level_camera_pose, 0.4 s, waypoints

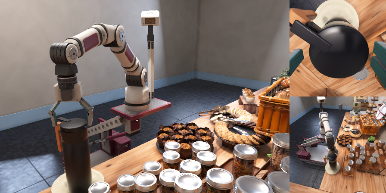R -260 331 754, 1 100 0, 99 -1 11, 110. Camera 608, 0 30 95, 100 1 0
R435583438501600500599499511110

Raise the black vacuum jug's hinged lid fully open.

R436583438501600500599499511074
